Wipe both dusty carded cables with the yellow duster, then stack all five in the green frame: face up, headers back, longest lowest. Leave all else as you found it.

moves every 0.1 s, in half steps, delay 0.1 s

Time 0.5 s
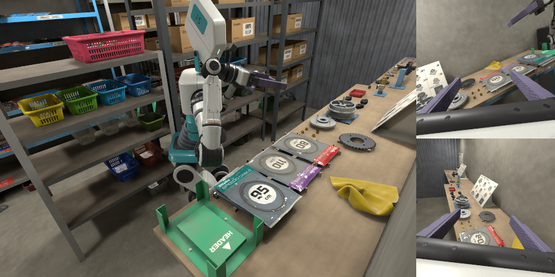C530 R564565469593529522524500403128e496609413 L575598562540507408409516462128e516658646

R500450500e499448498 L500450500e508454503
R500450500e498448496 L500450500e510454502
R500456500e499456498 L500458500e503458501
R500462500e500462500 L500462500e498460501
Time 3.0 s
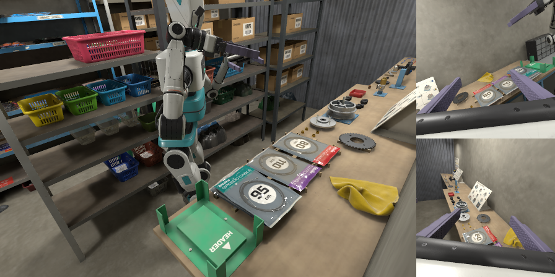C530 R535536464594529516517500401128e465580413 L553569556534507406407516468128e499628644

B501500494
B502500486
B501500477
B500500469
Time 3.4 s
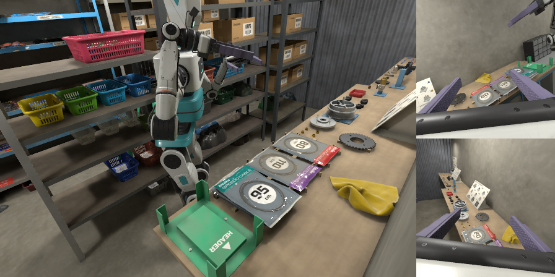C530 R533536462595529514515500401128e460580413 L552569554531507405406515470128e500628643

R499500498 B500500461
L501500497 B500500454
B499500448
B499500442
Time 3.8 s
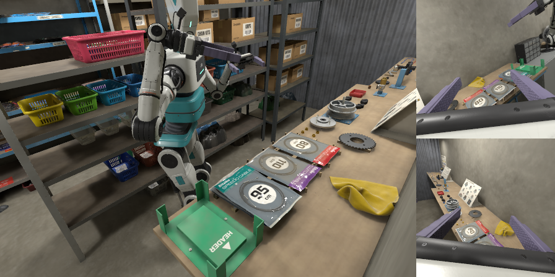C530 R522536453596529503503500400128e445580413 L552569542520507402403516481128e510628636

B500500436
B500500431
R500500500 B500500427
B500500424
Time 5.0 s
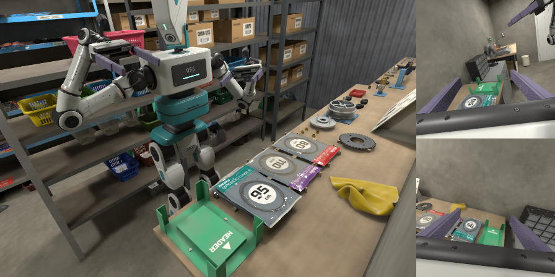C530 R444536432576529442439500420128e360580449 L524569481454507412413516547128e551628580

B500500429
B500500433
B500500438
B500500444
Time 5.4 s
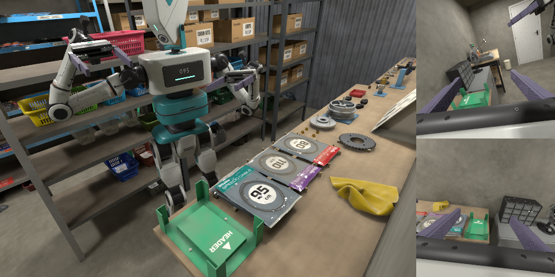C530 R419536436562529427423500436128e340580471 L507569467436507424425516565128e556628558

B500500451
R502500499 B500500458
B500500465
B500500472
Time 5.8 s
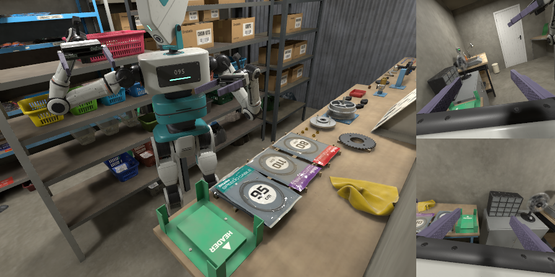C530 R401536443550529418414500448128e329580490 L494569460425507435436516575128e556628542

L503500501 B500500480
B500500489
R502500499
hold
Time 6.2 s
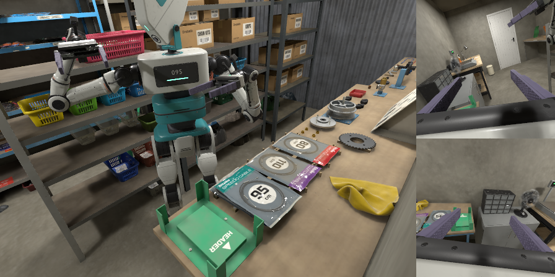C530 R395536446544529415411500454128e325580498 L488569457421507440441516579128e555628535

hold
hold
L472496481496516509464
L443494460493532517500
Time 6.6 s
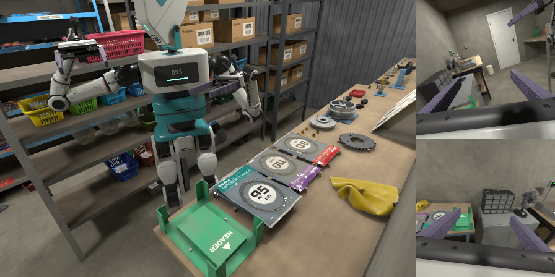C530 R395536446544529415411500454128e325580498 L488569457421507440441516579128e555628535

L427492446491540523500
L425492442490542528500e421504422
L431492437492540531500e409498421
L440492432495538534500e410486423
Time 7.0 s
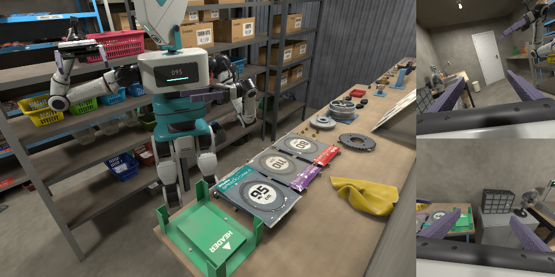C530 R395536446544529415411500454128e325580498 L474567446407490464463513592098e542629521

L457492426502532539500e415478432
L474492421509524543500
L496494419517516545500
L514498418522510547500
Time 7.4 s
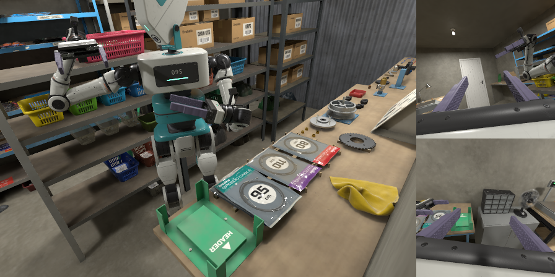C530 R395536446544529415411500454128e325580498 L464565430408462488485506599092e524625505

L530500419528502544500
L542502421531496542500
L553504425535494541500
L558506429536492540500
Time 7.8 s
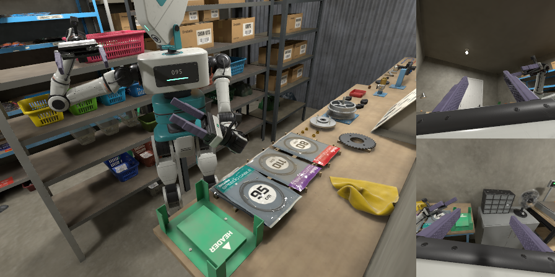C530 R395536446544529415411500454128e325580498 L470565413426436482491483598092e514620499

L563506431537488537500
L570510434540486533500e489520522
L576514438542484532500e496524527
L579518440541482531500e494524528
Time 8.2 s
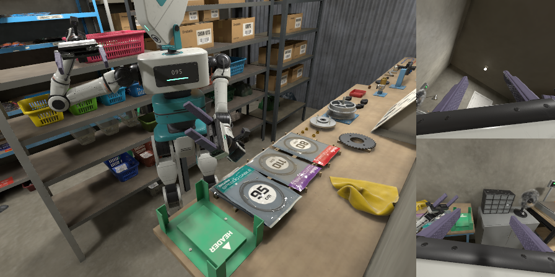C530 R395536446544529415411500454128e325580498 L483566398447426458493455589092e510622501

L584522445543482527500e496522527
L589528447546480523500e508522528
L597534452545478517500e533522528
L599538460546476510500
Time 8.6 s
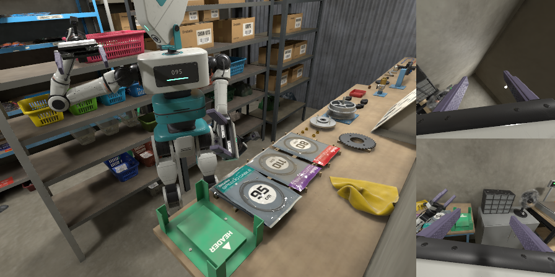C530 R395536446544529415411500454128e325580498 L502571386470436430495427569092e510626507

L591536475542478503500
L581532487535480498500
L577530491532482492500
L575532497532484488500e684424519
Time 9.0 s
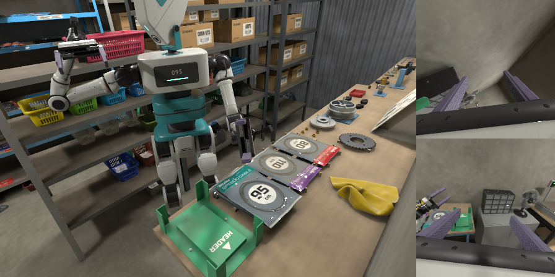C530 R395536446544529415411500454128e325580498 L521579380485460410488410542092e531628513

L580540501532486483500e661402519
L582548507534486478500e637388521
L592550513537484472500e619376524
L598552519539484466500
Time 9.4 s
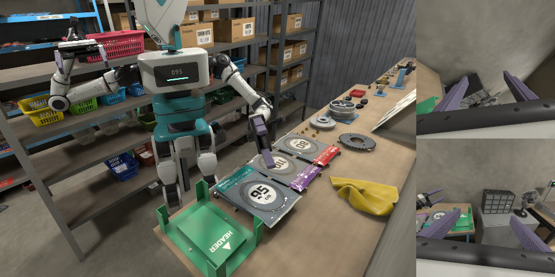C530 R395536446544529415411500454128e325580498 L538587380493484402474405518092e566609517

L599552525540484464500
L599552525541486465500
L597552526539486466500
L600552527539486466500
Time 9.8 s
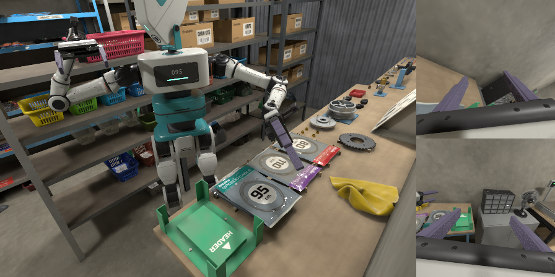C530 R395536446544529415411500454128e325580498 L560598385505513401450415486092e582585523

L598550528539486466500
L596548529538486464500
L596548529538484464500
L599546530539484466500
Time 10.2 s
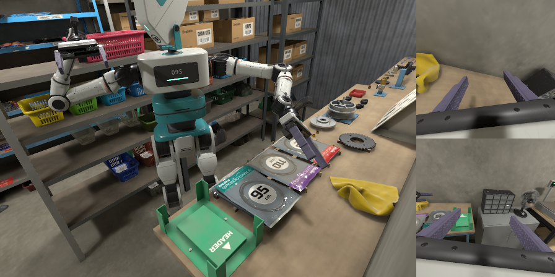C530 R395536446544529415411500454128e325580498 L582609392522537410433438459092e585572525

L599544530539486466500
L597544530538486464500
L597542530538484464500
L587536529533486469500
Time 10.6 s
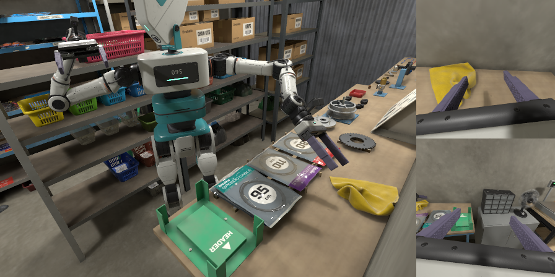C530 R395536446544529415411500454128e325580498 L604619399543552426427472438092e584568521

L568528523526490475500
L544518515517492484500
L519508506508496494500
L503500501
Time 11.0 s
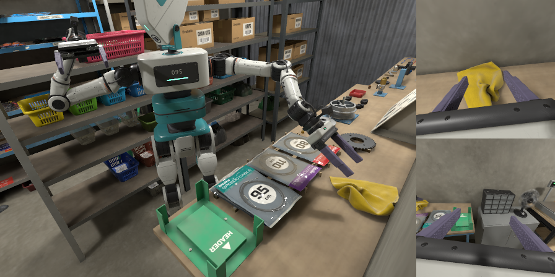C530 R395536446544529415411500454128e325580498 L619625404559556442430499429092e582568516

hold
hold
L508534494e492508484
L517566489
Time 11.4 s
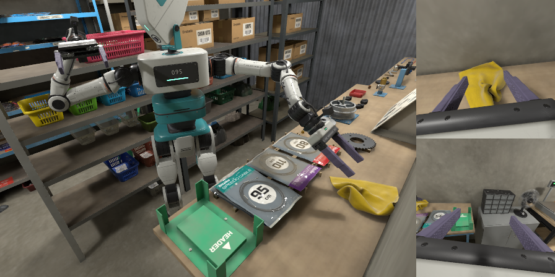C530 R395536446544529415411500454128e325580498 L620625404559556442430500428092e582568516

L521576489500498500500
L518566491
L511552492
L510540493500500500460
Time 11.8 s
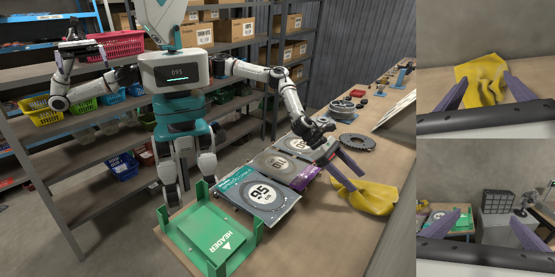C530 R395536446544529415411500454128e325580498 L624641402560556443431500428092e578574510

L510538493500500500460
L507536492500500500460
L504522495499500498460
L502506499499500498460
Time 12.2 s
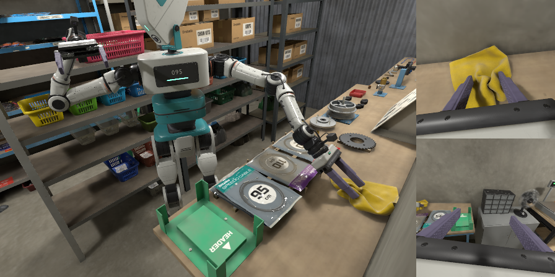C530 R395536446544529415411500454128e325580498 L625649400560556443431500428056e574579506

L500500500500500500490
L500500500500500500490
L500500500500500500490
L500500500500500500490
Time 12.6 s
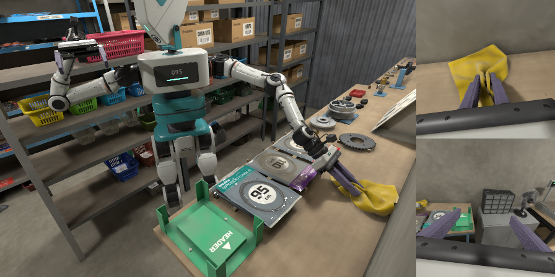C530 R395536446544529415411500454128e325580498 L626649400560556443431500428035e573580506

L500500500500500500490
L500500500500500500490
L500500500500500500490
L500500500500500500490
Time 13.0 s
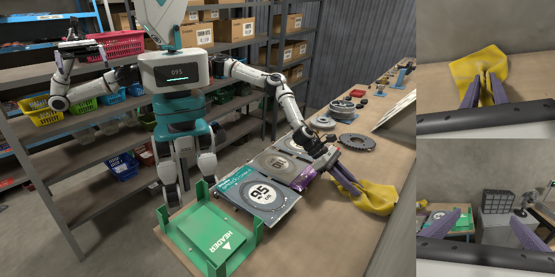C530 R395536446544529415411500454128e325580498 L626649400560556443431500428032e573580506

L500500500500500500490
L500500500500500500493
L500500500500500500492
L500500500500500500490
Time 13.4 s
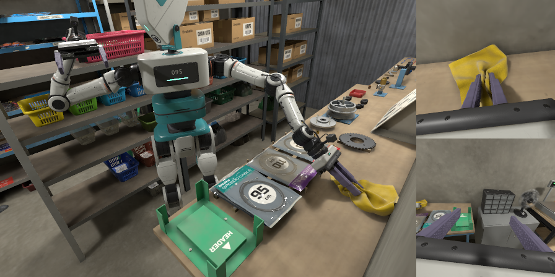C530 R395536446544529415411500454128e325580498 L626649400560556442431500428021e573580506

L500500500500500500493
L500500500500500500494
L500502500500500500493
L500502500500500500493
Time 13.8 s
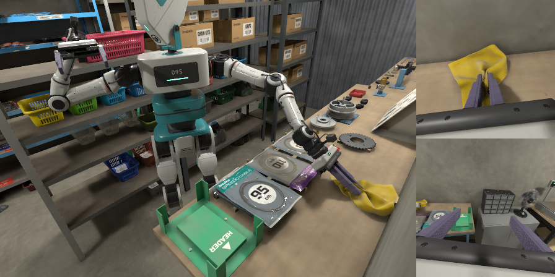C530 R395536446544529415411500454128e325580498 L626649400560555442431500428013e573580506

L500500500501500502494
L500500500501500502494
L502500499502500499494
hold
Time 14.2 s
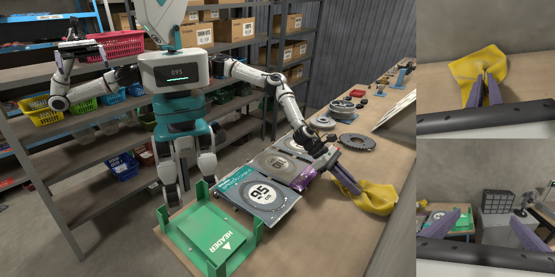C530 R395536446544529415411500454128e325580498 L626649400560556442431499428012e573580506

hold
hold
hold
L496466505
L493428508
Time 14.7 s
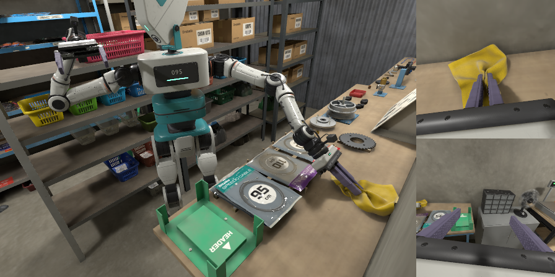C530 R395536446544529415411500454128e325580498 L626648400560556443431500428012e573580506

L493404513
L491400518500498500500
L493406535500492500500e529448543
L497418558500486500500e529454548
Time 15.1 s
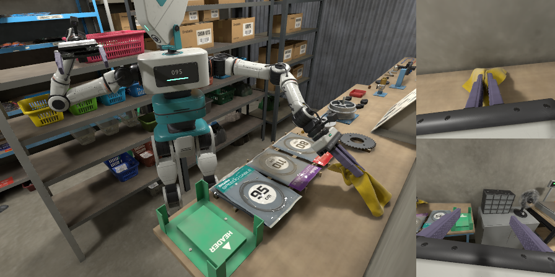C530 R395536446544529415411500454128e325580498 L624628403560556443431500427012e580570513

L503448584501480502500e527470556
L508480602501474502500
L513506611502470499500
L514518612502468499500
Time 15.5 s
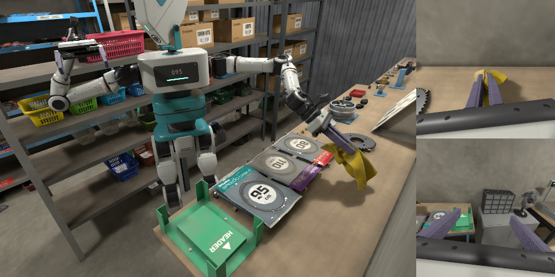C530 R395536446544529415411500454128e325580498 L624619422568556453443499418012e586564525

L512524613501468502500
L511526612501468502500
L505540601503470501500
L494558584503476501500
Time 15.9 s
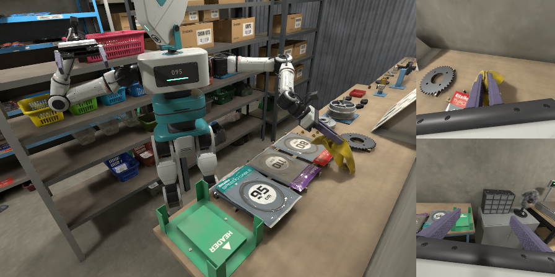C530 R395536446544529415411500454128e325580498 L626623446576556469463499407011e590565537

L486572550501486502500e499516498
L478576518501494502500e494516476
L479566499
L486550494
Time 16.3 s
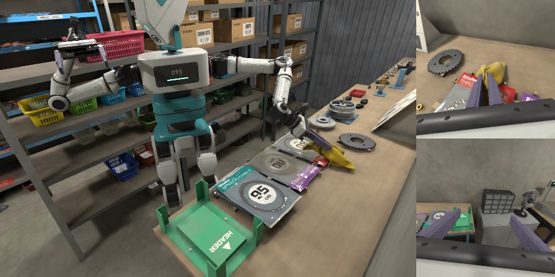C530 R395536446544529415411500454128e325580498 L622639455578557476471500404011e590569537

L494528497
hold
hold
hold
L469512476
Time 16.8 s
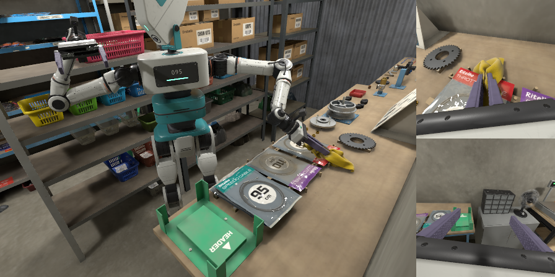C530 R395536446544529415411500454128e325580498 L621642454579556476471500404011e589571534

L439516462
L422516498503500505500
L417516548505500509500
L420516580506500511500e509494527
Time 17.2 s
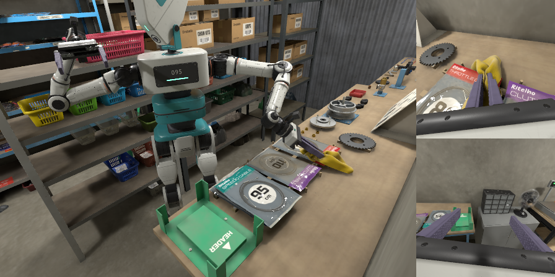C530 R395536446544529415411500454128e325580498 L611643450579556476471499404011e587572528

L423516590506498511500
L424516592508498511500
L424516592508498511500
L432516594507498510500
